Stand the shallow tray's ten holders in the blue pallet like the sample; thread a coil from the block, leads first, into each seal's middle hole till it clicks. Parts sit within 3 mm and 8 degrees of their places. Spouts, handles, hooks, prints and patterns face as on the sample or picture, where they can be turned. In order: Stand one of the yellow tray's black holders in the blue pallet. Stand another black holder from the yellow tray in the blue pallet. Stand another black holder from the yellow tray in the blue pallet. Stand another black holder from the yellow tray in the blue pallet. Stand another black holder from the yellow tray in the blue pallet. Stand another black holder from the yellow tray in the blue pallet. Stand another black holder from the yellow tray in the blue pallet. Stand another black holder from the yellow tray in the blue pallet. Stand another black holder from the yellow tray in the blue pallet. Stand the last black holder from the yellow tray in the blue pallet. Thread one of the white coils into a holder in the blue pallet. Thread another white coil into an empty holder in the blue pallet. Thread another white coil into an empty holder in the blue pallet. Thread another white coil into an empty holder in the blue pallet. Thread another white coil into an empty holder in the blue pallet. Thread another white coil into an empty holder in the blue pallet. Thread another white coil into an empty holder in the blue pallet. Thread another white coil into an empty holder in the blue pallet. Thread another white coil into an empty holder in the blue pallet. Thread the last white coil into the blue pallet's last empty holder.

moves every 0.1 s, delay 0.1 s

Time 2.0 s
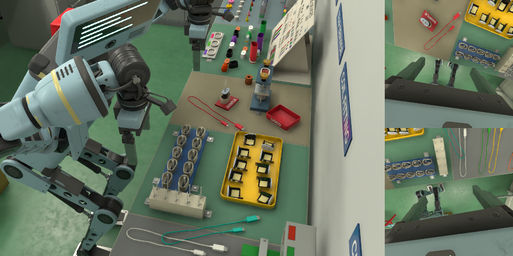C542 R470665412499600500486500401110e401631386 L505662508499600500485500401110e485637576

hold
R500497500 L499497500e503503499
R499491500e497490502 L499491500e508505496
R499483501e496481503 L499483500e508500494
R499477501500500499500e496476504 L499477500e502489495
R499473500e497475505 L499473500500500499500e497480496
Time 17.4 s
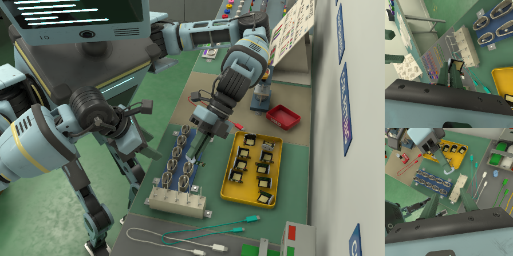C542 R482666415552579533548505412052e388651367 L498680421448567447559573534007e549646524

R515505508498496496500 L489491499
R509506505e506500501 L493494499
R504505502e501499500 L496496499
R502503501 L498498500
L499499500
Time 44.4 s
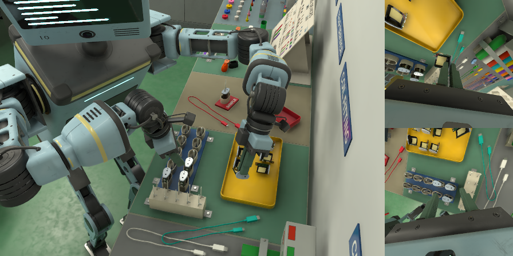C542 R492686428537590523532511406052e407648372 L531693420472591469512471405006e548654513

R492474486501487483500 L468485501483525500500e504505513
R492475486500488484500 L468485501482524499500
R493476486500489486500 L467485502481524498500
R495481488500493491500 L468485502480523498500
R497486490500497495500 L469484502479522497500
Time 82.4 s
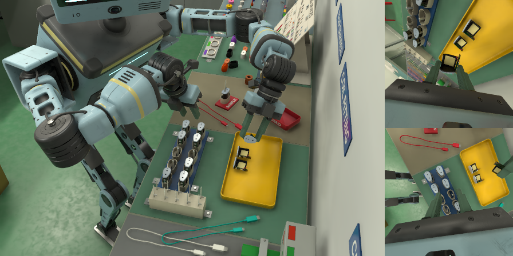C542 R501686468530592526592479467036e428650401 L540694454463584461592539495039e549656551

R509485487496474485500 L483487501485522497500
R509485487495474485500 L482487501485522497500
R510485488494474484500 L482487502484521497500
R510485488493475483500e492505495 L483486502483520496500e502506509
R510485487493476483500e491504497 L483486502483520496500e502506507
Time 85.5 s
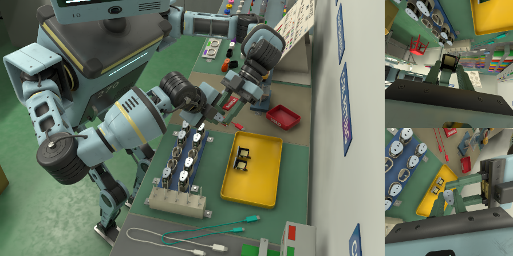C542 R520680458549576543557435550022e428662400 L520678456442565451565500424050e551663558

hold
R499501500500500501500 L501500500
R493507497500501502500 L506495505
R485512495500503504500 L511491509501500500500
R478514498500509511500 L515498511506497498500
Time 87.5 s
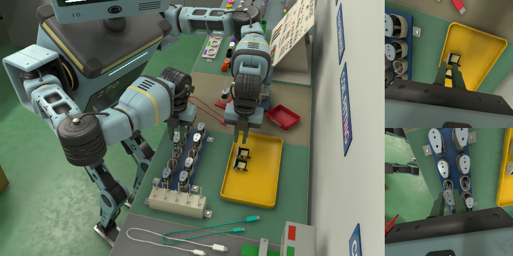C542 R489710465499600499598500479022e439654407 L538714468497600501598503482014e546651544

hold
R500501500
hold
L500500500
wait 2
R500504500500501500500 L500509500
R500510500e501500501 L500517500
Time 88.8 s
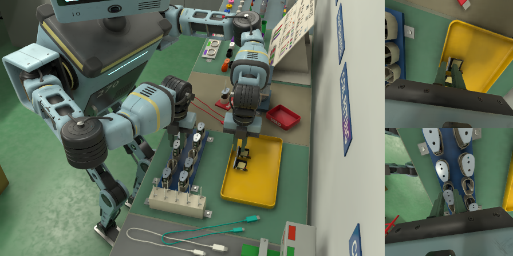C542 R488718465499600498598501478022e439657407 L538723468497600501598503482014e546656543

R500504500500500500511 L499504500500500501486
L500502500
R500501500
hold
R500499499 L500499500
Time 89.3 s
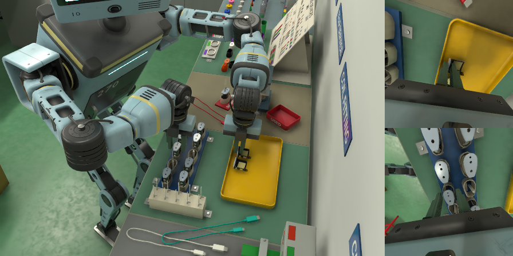C542 R488720465499600498598501478033e439658407 L538724468496600501598504482007e546657543

R500493500 L500492500
R500484500501501499519 L500482500499499500500
R502472501503505496500 L499472498495493504500
R504463500507509492500 L497467496491485508500
R509458497511513489500 L495465494488480512500
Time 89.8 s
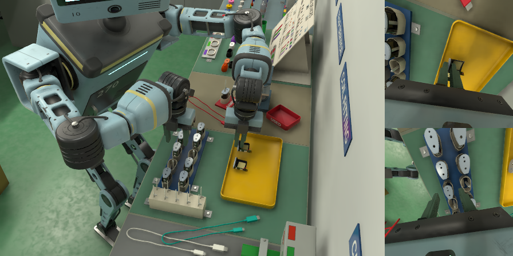C542 R489708465505600504596496471052e435654405 L538713467491599493599509493007e548653548

R514456494514517488500 L491467492486478515500
R519457490516518487500 L488468490487477517500
R524459486518517487500e474497489 L486468490488477518500e505498521
R526461483519516489500e479500491 L484469489489478520500e504498521
R527461482519516490500e484503492 L483468489489479521500e504502518
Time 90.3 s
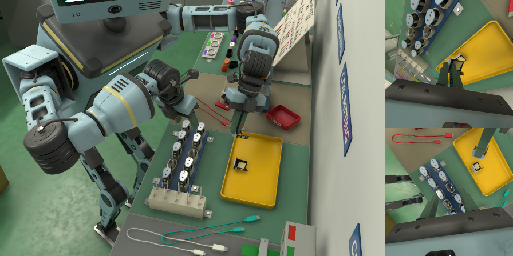C542 R502683458535589530577491437052e422652398 L530693461468585459583546531007e551652560

R528464483519515491500e489505495 L482468489490481522500
R528468484518513492500e494505497 L482470489491482523500
R525480489512508495500 L484473490493485521500
R521492495505504497500 L487478492495489517500
R514501501 L490483495497494510500
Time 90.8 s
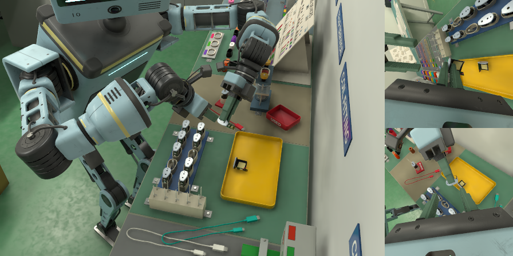C542 R515671453549576542565500424052e421654398 L521679456455564438550576542007e552655566

R507504503 L493488497
R503504502 L495492497
R502503501 L497496498
R501502501
hold
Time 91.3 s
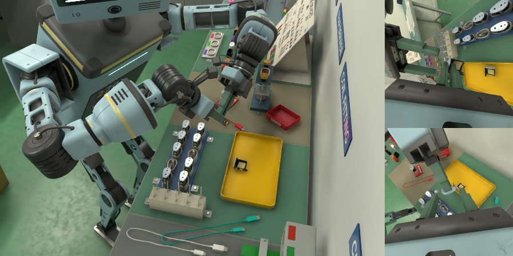C542 R517673453549576542564500424052e423654398 L519676456455564438549576542007e552654566

R500501501
R500501500 L500500500
hold
hold
R503506503500500501500
R507512506
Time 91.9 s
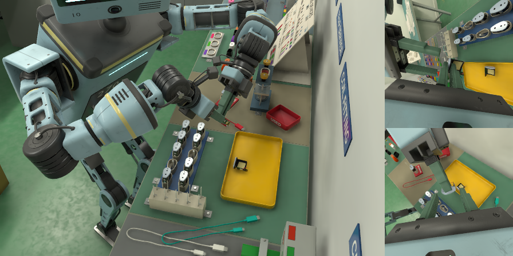C542 R517674454549577541565500424052e424655398 L519675456455564438549576542007e552654566

R508513507500499501500
R506510506
R504507504
R503505503
R502504502
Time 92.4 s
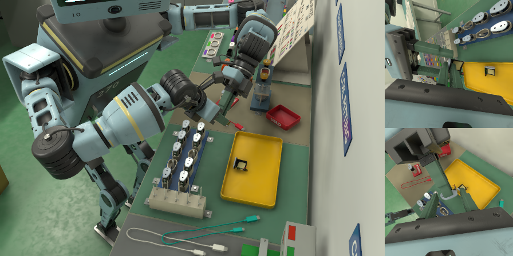C542 R520679457548577542565501424052e427657400 L519676456455564438549576542007e552653566

R502503501500501500482
hold
hold
hold
L500500500500500500510
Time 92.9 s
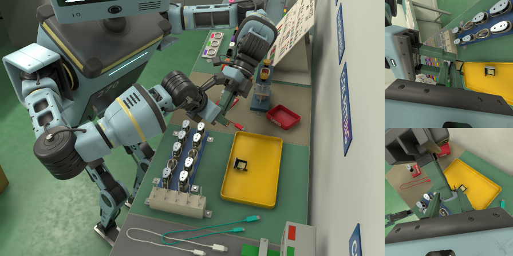C542 R521680457548577542565501424040e427657400 L519676456455564438549576542007e552653566

R500500500500499500493
R500500500500499500504
hold
R499501499500501501500 L501499501
R493506494500502502500 L505494506
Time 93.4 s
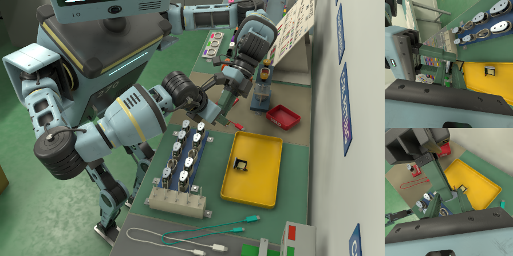C542 R521680457548577542565501424040e428657400 L520675456455564438549576542017e552653566

R486512490500503504500 L510491510
R478514490499509511500e487492495 L512500507506498499500
R471513493499516518500 L513512501512497497532
R467510496498519520500 L513523496520495495500
R466511498497520521500 L513531492526492493500
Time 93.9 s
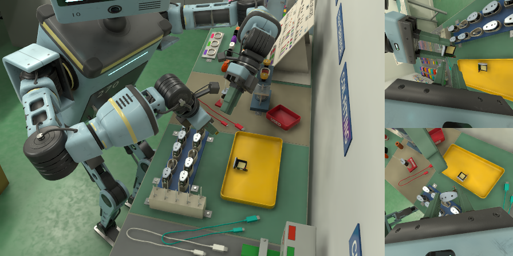C542 R510686453538586533549511413040e422653398 L525677458458572445550569553029e551649562

R466510498496521520500 L513533490528490491500
R466511498495522519500 L513533491528490489500
R468516498494522518500 L512532492527489488500
R472520498493522517500 L512532492526488487500
R478525498491523516500e512492507 L512533494526488485500
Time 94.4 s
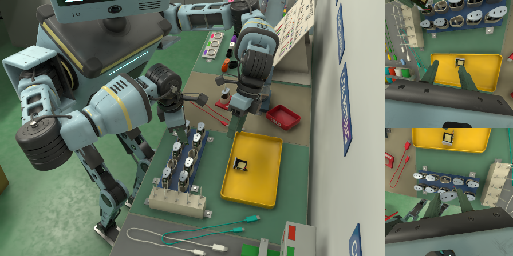C542 R491693452515598512505511401040e422647399 L532695453481597484544522587049e540643536

R484529498491521514500e515494508 L511532497524489485500
R491529499494513508500 L508529500518491488500
R497526500498505503500 L505526501512494491500
R499520500 L503521502506497495500
R500512500 L501514502
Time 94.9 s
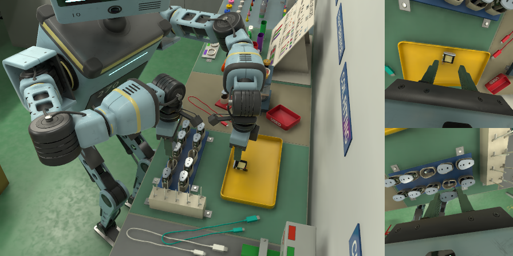C542 R485708451499600499479499402040e427649401 L536711452502598518529482594049e530648519

R500506500 L501509502
R500503500 L500505501
R500502500
L500501500
hold
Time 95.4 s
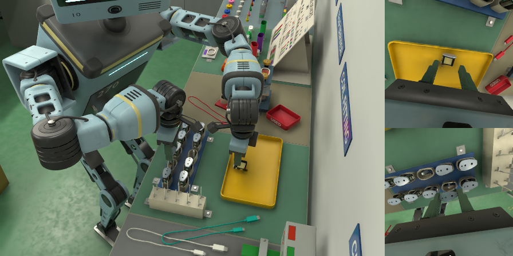C542 R485711451500600499479499402040e427650400 L537715453503598518529482594049e530649519

hold
hold
R500505500500501500500 L500508501
R499510500499502500500 L500517503
R499514499 L500520504
R500515499 L500517503e501504499
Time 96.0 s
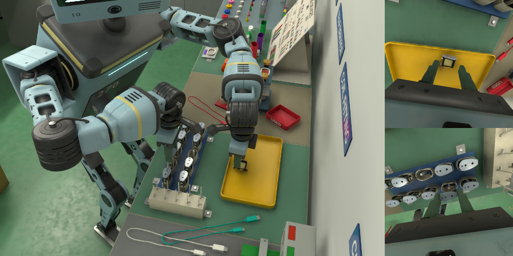C542 R485714451500600499477499403040e427652400 L537720454503598518529482594049e531652520

R500513499 L500513502
R499510500500500501500 L500509501
R499506500 L500506502
R500504500500500500510 L500504501500500500485
R500503500500500500505 L500502500
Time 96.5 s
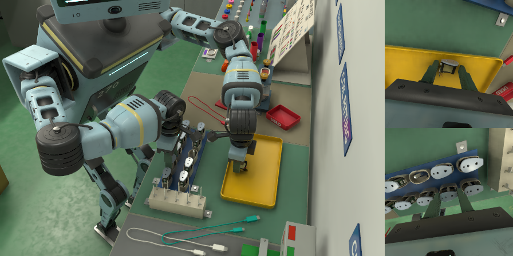C542 R485719451499600499477498403040e427654400 L537725455503598518529482594049e532653520

hold
hold
R500498500 L500500500
R500491500e499491500 L500496499
R500483500500499499500 L500491498
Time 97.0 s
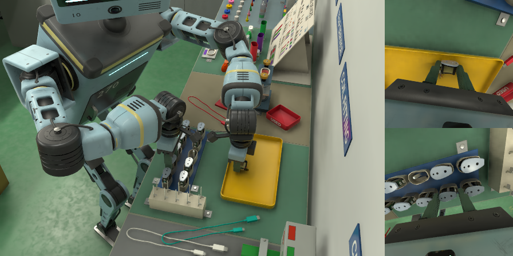C542 R485719451499600499477499403045e427653400 L537726455503598518529482594039e531653520

R500478501502490497500 L499483497499499501500
R501476501503480495491 L499478496498497502500
R503478500504474494500 L498478495495492504500
R504480501504472493500 L496481495492487507500
R505481501503471492500e489499496 L495481496490485509500
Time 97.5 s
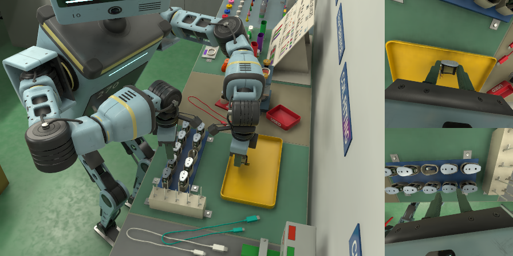C542 R486707451506600505509504400036e422651398 L536716453497599513521488597039e533648523

R506481501502471491500e490497497 L494481497490484510500
R507481501501471491500e492499497 L493480498491484511500
R508482501501471490500e492501497 L493481499492485512500
R510483500500472489500 L493481500492485512500
R510483500499472489500 L492482501493485512500
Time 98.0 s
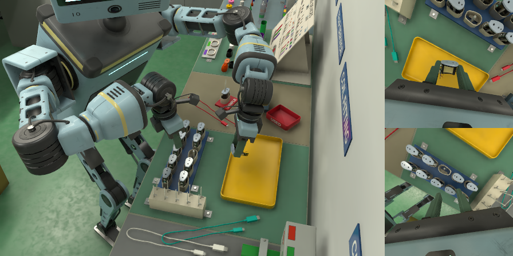C542 R489697451518597515560501420036e417651397 L532705452476597492492506599039e540646534

R511482501499472488500 L492478501493485513500
R512483501498472488500 L491481502494485514500
R513483500497473487500e498501499 L490482502494485515500
R513484500497473487500e498502499 L490482503494486515500
R513485500496473486500e499503499 L491481503495487515500
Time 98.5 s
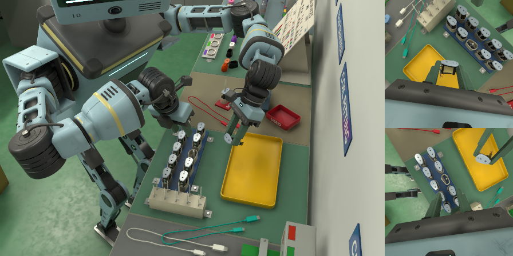C542 R496687452530592524590481462036e416652396 L528694452458586471461512591039e546646547

R513485500496474485500 L491482504496487516500
R513483499495475485500 L491481503496488516500
R513484500494475485500 L492483504497489515500
R514484501493475484500 L493484503498491512500
R514485501493475483500 L494486503498494510500
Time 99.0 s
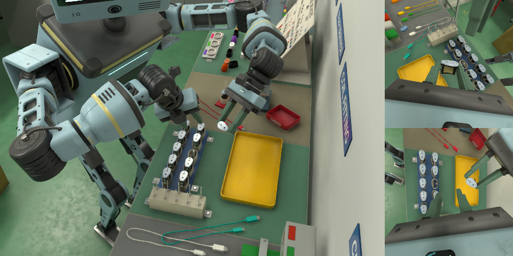C542 R504679452540585534588454511036e417655396 L523684455445569454439503579039e550649558

R514485500492476483500e504503501 L494489503499497506500
R515486501492478483500e504503501 L496492503
R517488503494484487500e509502503 L497493502
R519493505496490491500e514502505 L498495501499500500500
R515500505498495496500e513501505 L499498501
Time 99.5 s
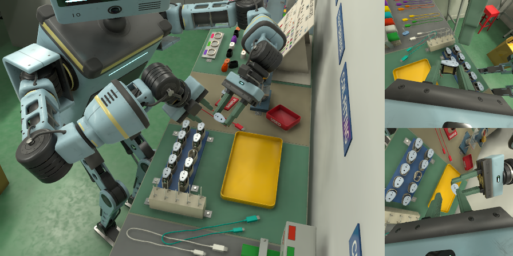C542 R512671453548577541561437547036e422657397 L520678456442565451435500576039e550648560

R510504504e508502503 L500499501
R505504503e503502501
R502504502e500500500 L500500500
L500499500
hold
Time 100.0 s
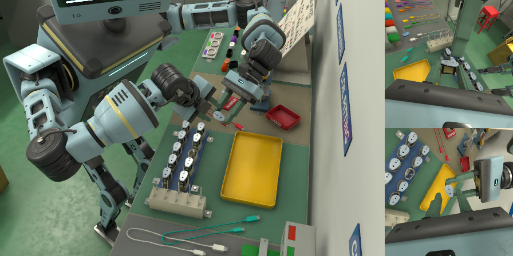C542 R516673455549577542558436550036e424657398 L520678456442564450435500576039e550648561

hold
R505507502500498501500
R509512505500496502500
R509513507500496502500
R507511506500497501500
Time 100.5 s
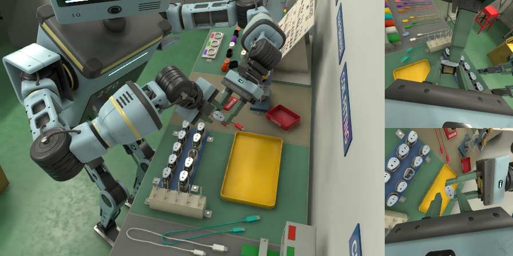C542 R519676456546578543558437552036e428659400 L520678456442564450435500576039e550648561

R505509504
R503506503
R502503502
R502502501499500500481
hold
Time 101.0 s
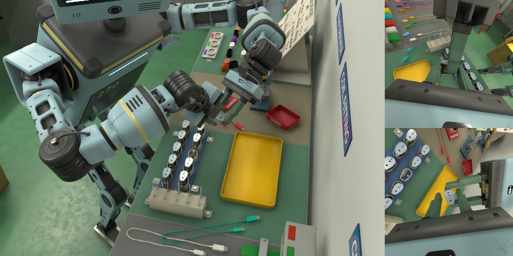C542 R521680458545578544557437553035e430660401 L520678456442564450435500576039e550648561

R500500500500500500500
hold
L500500500500500500511
R500500500500500500494
hold
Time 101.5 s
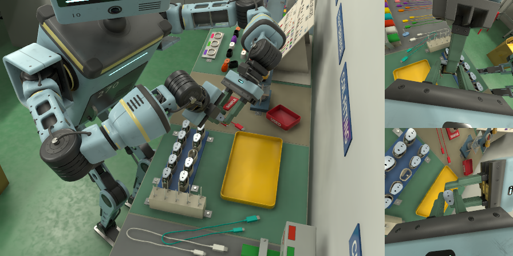C542 R521680458544578544557438553022e430660401 L520678456442564450435500576050e550648560

hold
R499501500 L501499501
R493507497500502502500 L506494505
R487513494500504505500 L511487512
R483514498499510511500 L511484523500498500500
R482513504498516517500 L508484534499497499500
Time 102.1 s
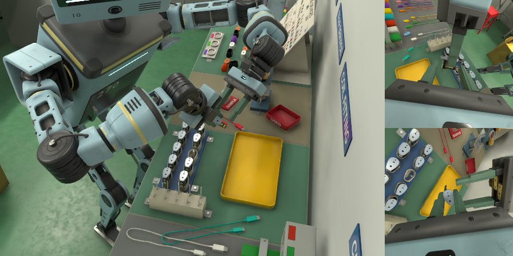C542 R516684457541582540566443548022e427660400 L524674462442564450434500576050e550647566

R481512509497520520500 L506485542498495498500
R481512511496521520500 L503488545497494497500
R482513510495522519500e513480509 L501490545497494497500
R484516508494523519500 L500490545497494498500
R486518506493523518500 L500490546497494498500
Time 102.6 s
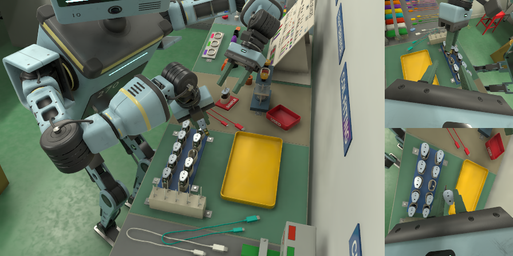C542 R507691461523595521594472522022e434651404 L525667483451564441427507568050e548646595

R489520505493524516500 L500490546497494498500e483504551
R491522503491524514500 L500490544498494497500
R493523501491522513500 L500490544498494497500
R496524500494514508500 L501490545497494498500
R498525500497506503500 L501490545497494498500
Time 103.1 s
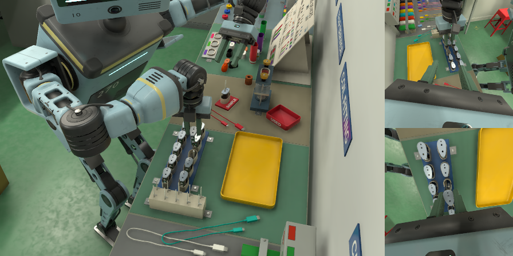C542 R502703463501600501598499482022e443650411 L526662509463563432420515558050e537652622

R499520500499502501500e503506501 L500490542497494498500
R500513500 L500491538498495498500
R501506500 L500494528499497499500
R500504500 L500496518
L501498509500500500500
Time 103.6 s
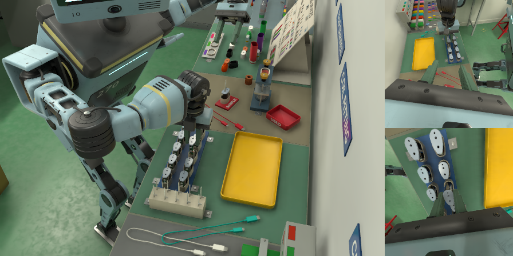C542 R501711463500600499598500479022e444652411 L526658529471561426415520549050e525660636

R500501500
L500500500500500500500
hold
hold
R500505499499500500500
R501510499499500501500
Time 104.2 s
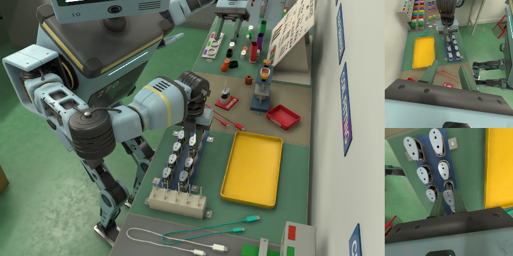C542 R501711463500600499598500479022e444653411 L526657530471561426415520549050e524660637

R501514499
R500514499499501500500
R499512499
R499509500500500500500
R499507499
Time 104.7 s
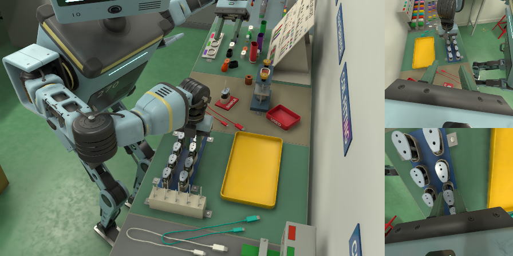C542 R501718462499600498598500478022e445656411 L526657530471561426415520549050e524660636

R500505499500500500511
hold
R500501500
hold
R500498500
